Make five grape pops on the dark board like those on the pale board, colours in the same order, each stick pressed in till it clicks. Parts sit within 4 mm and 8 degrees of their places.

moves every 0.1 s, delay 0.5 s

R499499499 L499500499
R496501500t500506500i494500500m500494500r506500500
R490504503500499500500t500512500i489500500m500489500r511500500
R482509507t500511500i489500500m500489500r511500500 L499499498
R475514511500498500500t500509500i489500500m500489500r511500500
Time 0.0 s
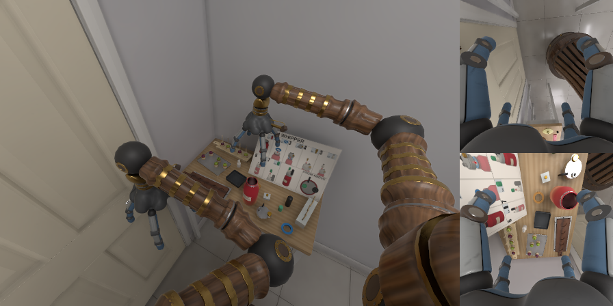C544 R528635406500600500401500483195t500390679i609500679m500609679r391500679e612574347 L437647331500600500599500517195t500610679i610500679m500390679r390500679e520618284

R470518513t500506500i489500500m500489500r511500500
R467522515501498500500t500505500i489500500m500489500r511500500
R468524514t500505500i489500500m500489500r511500500e468509513
R471525513501498500500t500507500i489500500m500489500r511500500
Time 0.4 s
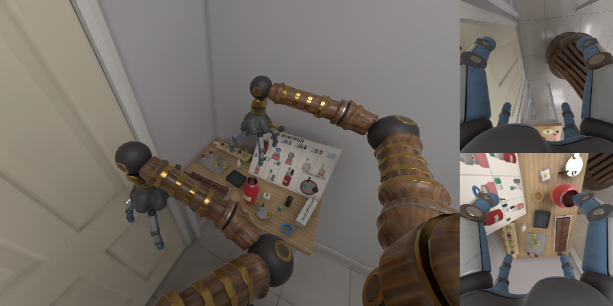C544 R524637409500600499402500482179t500401679i599500679m500599679r401500679e608575349 L437647331500600500599500517195t500610679i610500679m500390679r390500679e519618284

R475525511t500508500i489500500m500489500r511500500
R478525509501498500500t500508500i489500500m500489500r511500500
R483522507t500508500i489500500m500489500r511500500
R489519505502498500500t500509500i489500500m500489500r511500500
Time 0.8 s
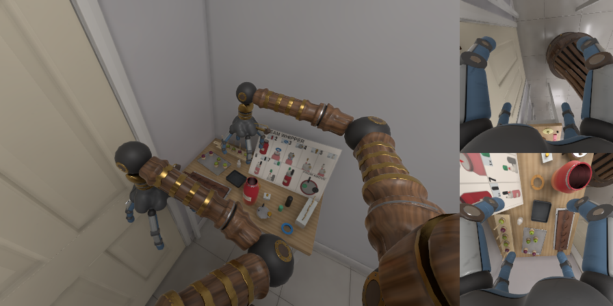C544 R511647415500600499402500479158t500408679i587500679m500586679r414500679e595580355 L437648331500600500599500517195t500610679i610500679m500390679r390500679e520618283

R493514502t500509500i488500500m500488500r512500500
R496509500501499500500t500509500i488500500m500488500r512500500
R498504499t500509500i488500500m500488500r512500500e496500501
Rt500511500i487500500m500487500r513500500
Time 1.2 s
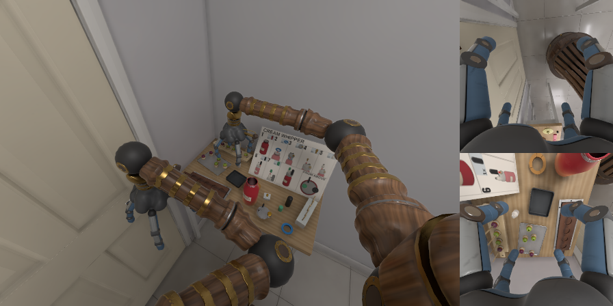C544 R501658420500600499403500477136t500418679i573500679m500573679r427500679e585585358 L437648331500600500599500517195t500610679i610500679m500390679r390500679e520618283

Rt500512500i487500500m500487500r513500500
Rt500512500i487500500m500487500r513500500 L499500499
R500499499t500513500i487500500m500487500r513500500
Rt500513499i487500499m500487499r513500499
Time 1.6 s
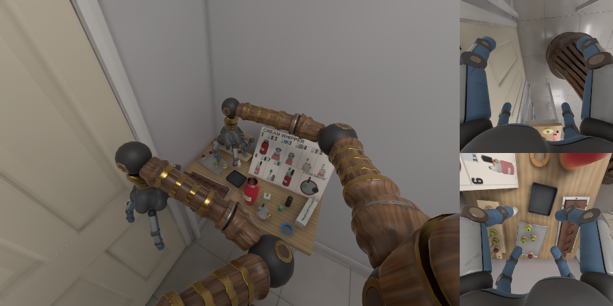C544 R500663421500600500403500475111t500430679i560500679m500560679r440500679e582587358 L437648331500600500599500517195t500610679i610500679m500390679r390500679e520618283

Rt500513499i487500499m500487499r513500499
R499498498t500513500i493500500m500493500r507500500
Rt500512500i495500500m500495500r505500500
Rt500511500i496500500m500496500r504500500
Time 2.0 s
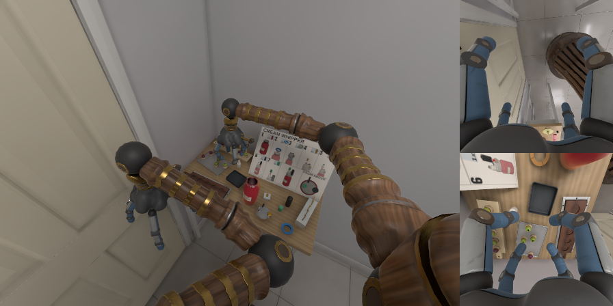C544 R500663422500600500403500475080t500444679i545500679m500545679r455500679e583587359 L437648331500600500599500517195t500610679i610500679m500390679r390500679e520618283

R499499498t500502499i495500498m500495498r505500498
Rt500509496i482500493m500482493r518500493
Rt500504500i499500500m500499500r501500500
Rt500502501 B505505500
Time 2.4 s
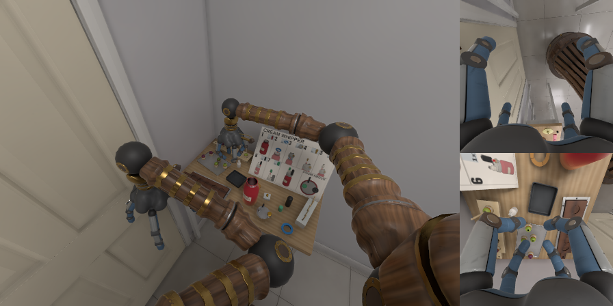C544 R500663421500600500403500475053t500461679i533500679m500533679r467500679e583587358 L437648331500600500599500517195t500610679i610500679m500390679r390500679e520618283

Rt500500503 B514515500
Rt500503498i495500498m500495498r505500498 B524527499
Rt500501500i501500501m500501501r499500501 B531534500
Rm500502501r498500501 B533536500
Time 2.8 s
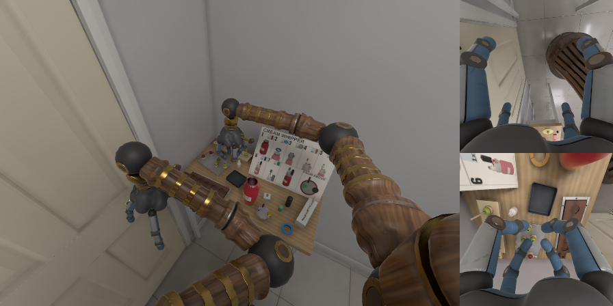C544 R500663421500600500403500475032t500470677i522500675m500522675r478500675e583587358 L437648331500600500599500517195t500610679i610500679m500390679r390500679e520618283

B529531500
B520522500
B508509500
Ri501500500
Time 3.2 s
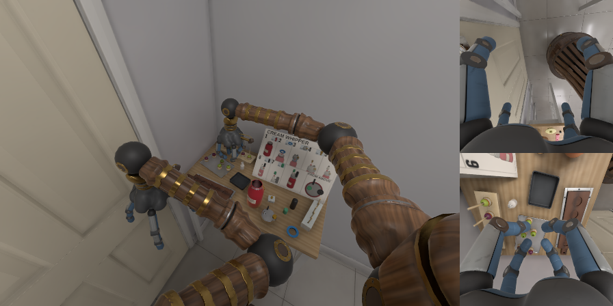C544 R498663422500600500403500475034t500471677i525500677m500525677r475500677e580587360 L436648332500600500599500517195t500610679i610500679m500390679r390500679e518618285

hold
hold
hold
hold
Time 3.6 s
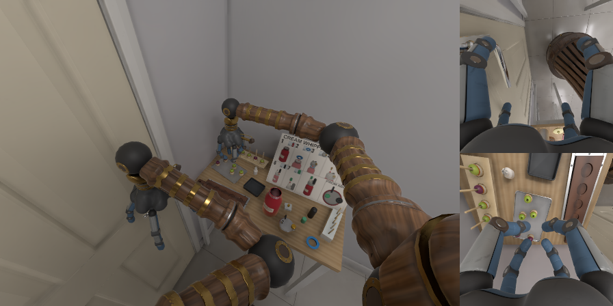C544 R501663420501600500403501475040t500470679i529500679m500530679r470500679e586586356 L438648330501600499599499517195t500610679i610500679m500390679r390500679e523618281

hold
hold
hold
hold
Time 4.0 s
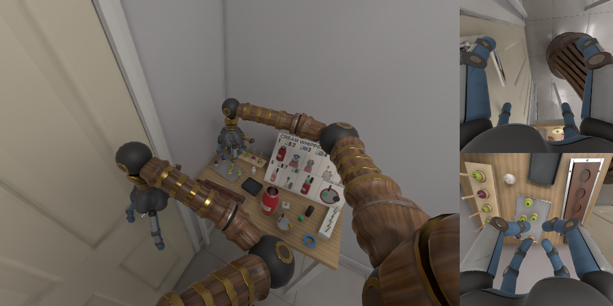C544 R499663422500600500403500475040t500470679i530500679m500530679r470500679e582587359 L437647331500600500599500517195t500610679i610500679m500390679r390500679e519618284

R499494499
R497490502501500500500
R495496510502500501500
R493506518502500501500
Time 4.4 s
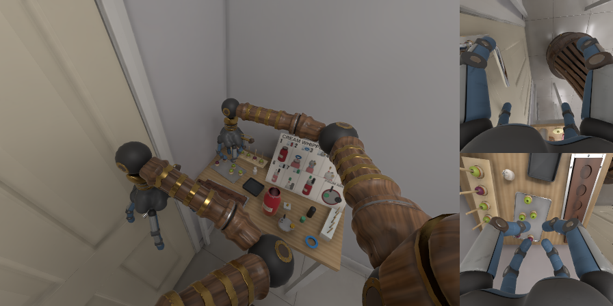C544 R500663421500600500403500475040t500470679i530500679m500530679r470500679e583587358 L437648331500600500599500517195t500610679i610500679m500390679r390500679e520618283

R491518524502500501500
R489527528502500501500
R489532529503500502500e470514503
R489532529e466512502
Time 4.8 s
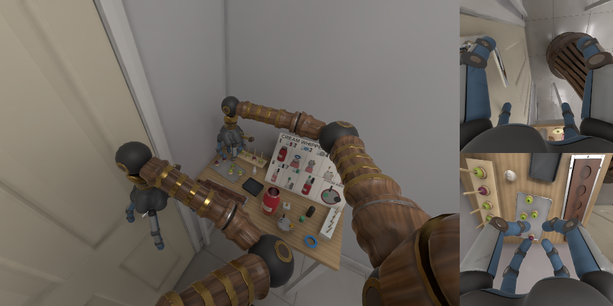C544 R499661424500600502403500475040t500470679i530500679m500530679r470500679e582586359 L437648331500600500599500517195t500610679i610500679m500390679r390500679e520618284

R490530528503500501500e464512501
R490528525504500501500
R493525519504500501500
R495520513504500501500
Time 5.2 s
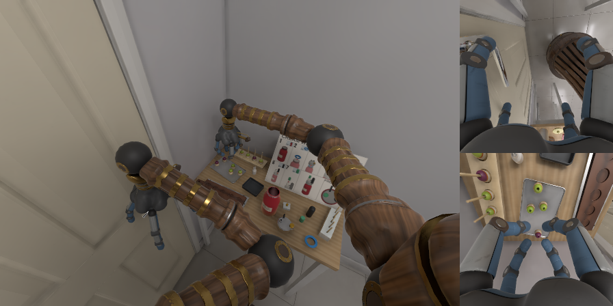C544 R495672436497600503403498475040t500470679i530500679m500530679r470500679e571591360 L437648331500600500599500517195t500610679i610500679m500390679r390500679e520618283

R497513507
R499508501502500501500
R500503499
hold
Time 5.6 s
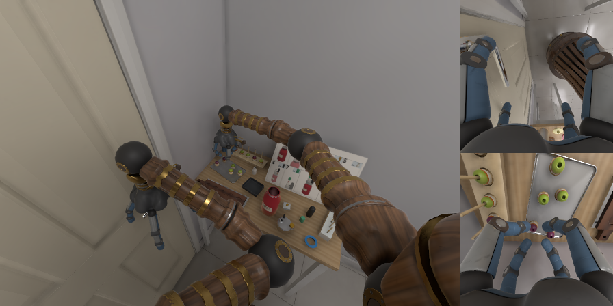C544 R491685447496600506403498474040t500470679i530500679m500530679r470500679e557596361 L437647331500600500599500517195t500610679i610500679m500390679r390500679e520618283

hold
hold
hold
hold
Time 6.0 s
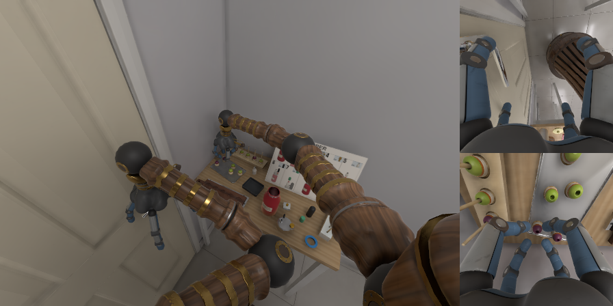C544 R491689450495599509403497474040t500470679i530500679m500530679r470500679e555598360 L437647331500600500599500517195t500610679i610500679m500390679r390500679e520618283

R498498498
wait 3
R499506499t500505500i495500500m500495500r505500500
R499513499
R498515498t500505500i495500500m500495500r505500500
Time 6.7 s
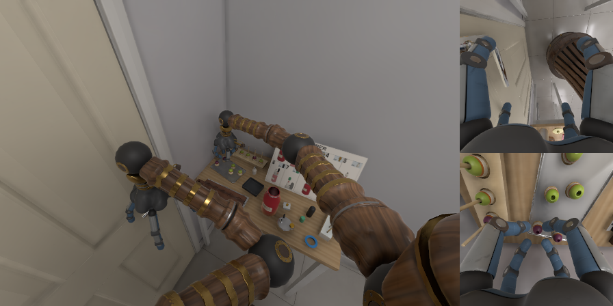C544 R491689450495599509403497474040t500470679i530500679m500530679r470500679e555598360 L437647331500600500599500517195t500610679i610500679m500390679r390500679e520618283

R499511498t500505500i494500500m500495500r505500500
R500505498t500505500i495500500m500495500r505500500
Rt500505500i494500500m500495500r505500500
Rt500505500i494500500m500494500r506500500
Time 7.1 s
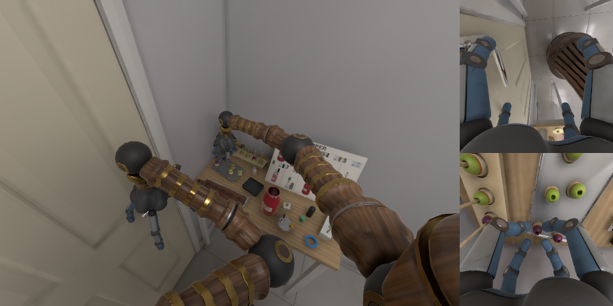C544 R490692450495599509403497474034t500473679i527500679m500527679r473500679e553600360 L437647331500600500599500517195t500610679i610500679m500390679r390500679e520618283

Rt500501500i498500499m500498499r502500499
Rt500503498i494500496m500494496r506500496
Rt500506496i490500494m500490494r510500494
R499498498t500508495i487500493m500488493r512500493
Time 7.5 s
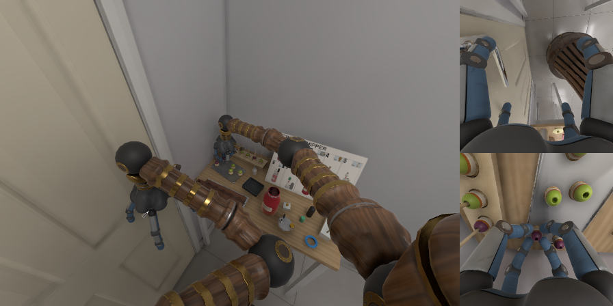C544 R490695450495599509403497474023t500479679i521500679m500522679r478500679e552601359 L437647331500600500599500517195t500610679i610500679m500390679r390500679e520618283

R499492498i488500494m500489494
R499485497
R497478491m499489495e507489503
R493475483i488501494r510500495
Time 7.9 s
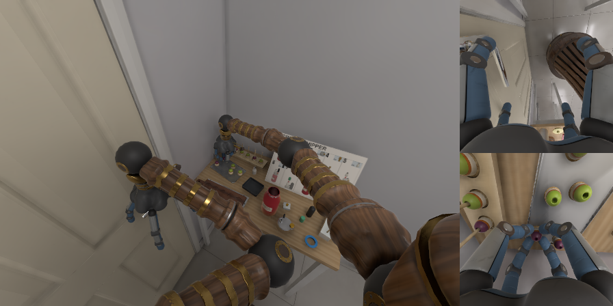C544 R490695450495599509403497474021t500480679i520500679m500520679r480500679e552601359 L437647331500600500599500517195t500610679i610500679m500390679r390500679e520618283

R487480469
R482488457
R479492451e517501498
R479493450e512500499
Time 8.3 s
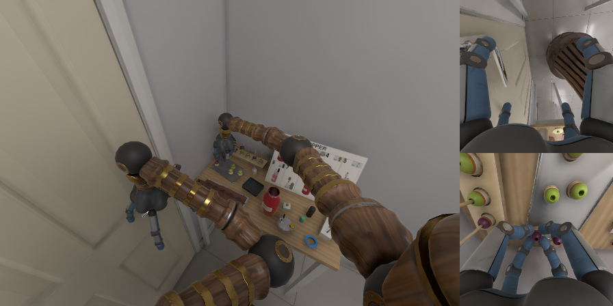C544 R490690448495599509403497474019t500481678i519499679m501519678r481500678e556599360 L437648331500600500599500517195t500610679i610500679m500390679r390500679e520618283

R479493451e507502499
R479494451e504503499
R479494453499500500500
R481494456m498490495r509499496
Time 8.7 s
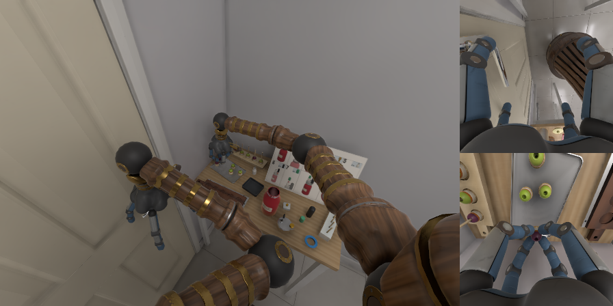C544 R482684432495599510403497474018t500481678i519499679m501519678r481500678e566598359 L437648331500600500599500517195t500610679i610500679m500390679r390500679e520618283

R484498463
R488502472
R492505483
R496505492
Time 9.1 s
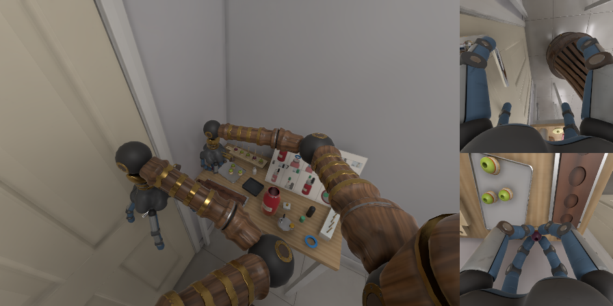C544 R473681412495599510403497475018t500481678i519499679m501519678r481500678e570598359 L437647331500600500599500517195t500610679i610500679m500390679r390500679e520618283

R498503496
hold
hold
R499499499
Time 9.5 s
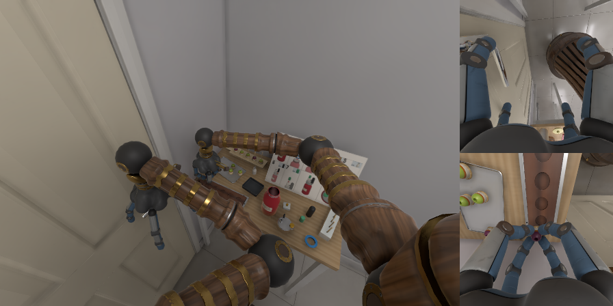C544 R468682400495599510403498475019t500481678i519500678m500519678r480500678e569600359 L437647331500600500599500517195t500610679i610500679m500390679r390500679e520618284

hold
hold
R500507499e497501500
R500515498
R500517498
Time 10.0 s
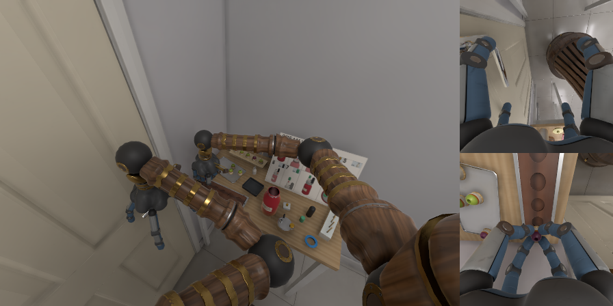C544 R468683399495599509403497474019t500481678i519500678m500519678r480500678e569601358 L437647331500600500599500517195t500610679i610500679m500390679r390500679e520618283

R500515498
R499511499
R499509499
R499507499
R499505499
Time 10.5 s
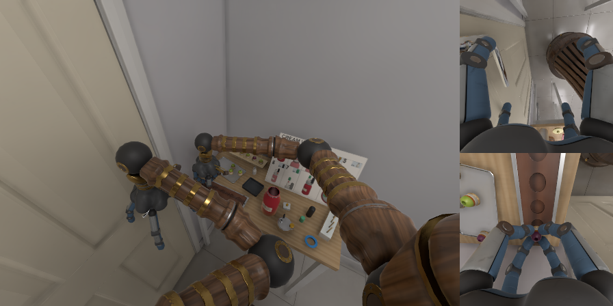C544 R468688399495599509403497474019t500481678i519500678m500519678r480500678e569603358 L437648331500600500599500517195t500610679i610500679m500390679r390500679e520618283

hold
hold
Rt500505498i492501496m499492496r508499496
Rt500502500i497500499m500497499r503500499
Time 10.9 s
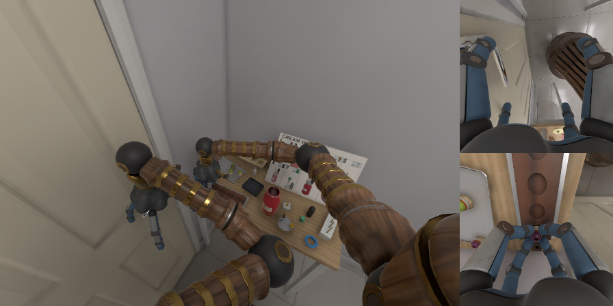C544 R468693399495599509403497474019t500481678i519500678m500519678r480500678e568606357 L437648331500600500599500517195t500610679i610500679m500390679r390500679e520618283

Rt500499500i501500500m500501500r499500500
Ri501500500r499500500
R500500498t500498499i502500499m500502499r498500499
Rt500498500i502500500m500502500r498500500
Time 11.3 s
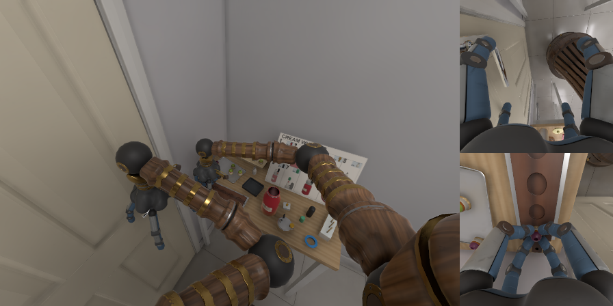C544 R468694399495599509403497474019t500481678i519500678m500519678r480500678e568606357 L437648331500600500599500517195t500610679i610500679m500390679r390500679e520618283

Rt500494500i508500500m500507500r494500500
Rt500493500i509500500m500508500r493500500
Rt500494500m500507500r494500500
R499499499t500496501i504500501
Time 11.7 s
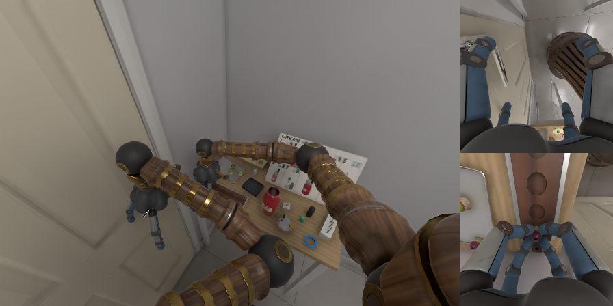C544 R468694399495599509403497474022t500479678i520500678m500521678r478500679e568606357 L437648331500600500599500517195t500610679i610500679m500390679r390500679e520618283

R499498499
R499493499
R500487500499499499500
R504479503498498499500e500486505
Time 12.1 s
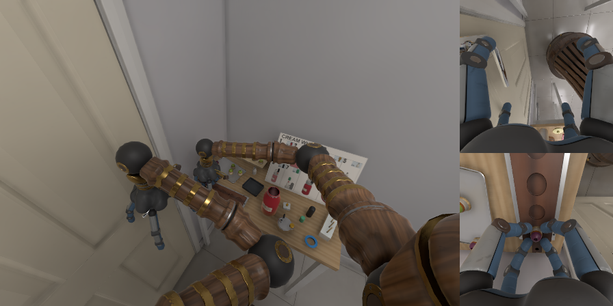C544 R468694399495599509403497474036t500472678i528500678m500528678r472500678e568606357 L437648331500600500599500517195t500610679i610500679m500390679r390500679e520618283

R510476508498498499500
R522485518498499498500
R533496527498498498500
R537501531498498499500
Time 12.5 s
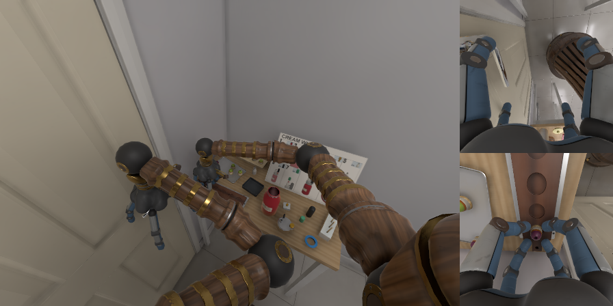C544 R468691399495600509403498474040t500470679i530500679m500530678r471500679e568605357 L437648331500600500599500517195t500610679i610500679m500390679r390500679e520618283

R537502531498498499500e511496499
R536502529e509494500
R533501527499499498500
R527504522499498498500
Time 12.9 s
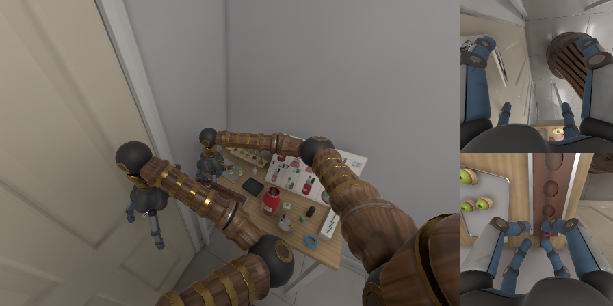C544 R478685407497600505404499471040t500470679i530500679m500530678r471500679e573600358 L437647331500600500599500517195t500610679i610500679m500390679r390500679e520618284

R519506516499498499500
R510507508499499499500
R504506503499499499500
hold
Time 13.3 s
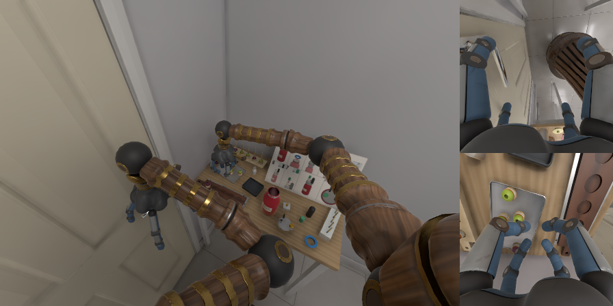C544 R494686420498600502405499469040t500470679i530500679m500530678r471500679e578598357 L437648331500600500599500517195t500610679i610500679m500390679r390500679e520618283

hold
R499499498
hold
R499500499t500503500i497500500m500498500r502500500
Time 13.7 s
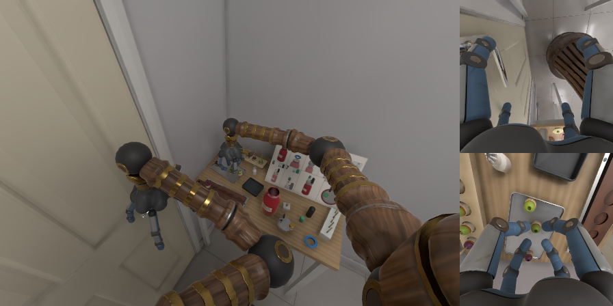C544 R500690424499600500406499466040t500470679i530500679m500530678r471500679e577600357 L437648331500600500599500517195t500610679i610500679m500390679r390500679e520618283

R499506499t500505500i495500500m500496500r504500500
R499513499t500505500i494500500
R500514499t500505500i494500500m500496500r505500500
R500510499501500499500t500505500i494500500m500496500r505500500
Rt500505499i494500499m500496500r505500500
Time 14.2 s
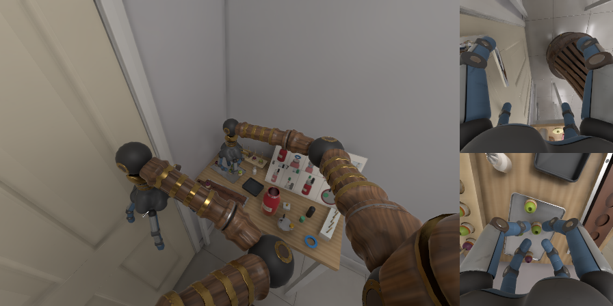C544 R500690424500600500406500466040t500470679i530500679m500530678r471500679e577600357 L437648331500600500599500517195t500610679i610500679m500390679r390500679e520618283

R499500499t500505500i494500499m500496500r505500500
Rt500505500i494500500m500495500r505500500
Rt500504500i500501500r501500500
Rt500501499i498500499m500499500r502500499
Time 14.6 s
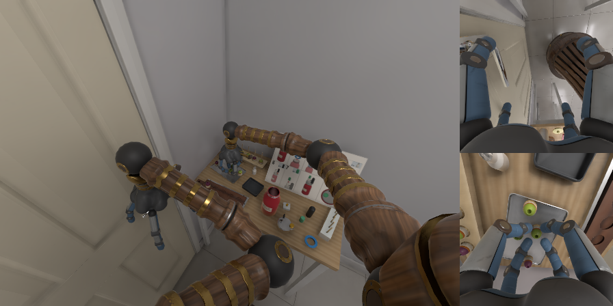C544 R500695425500600500406500466030t500476679i523500679m500526679r475500679e576603356 L437648331500600500599500517195t500610679i610500679m500390679r390500679e520618283

Rt500504497i493500496m500495497r507500496
Rt500507496i488500494m500491494r511500494
Rt500509495i486500492m500488493r514500493
R500496498t500508496i487500493m500489494r513500494
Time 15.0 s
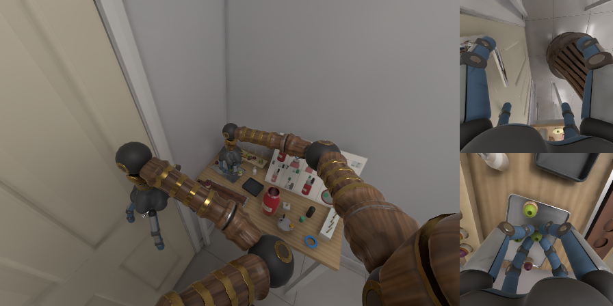C544 R500696425500600500406501466021t500481680i519500680m500522679r479500680e576603356 L437648331500600500599500517195t500610679i610500679m500390679r390500679e520618283

R499490498500501500500e499494502
R498482497r512499494e501490503
R495476493500502500500e502489503
R489477483
